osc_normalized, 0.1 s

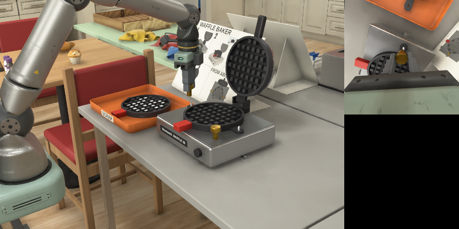R 583 -75 149, -1 0 -100, 87 49 -1, 28. Camera -157 -1135 607, 49 78 -40, 83 -55 -4

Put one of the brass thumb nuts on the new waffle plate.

[0.013, 0.001, -0.002, -0.003, 0.006, 0.054, 1.00]
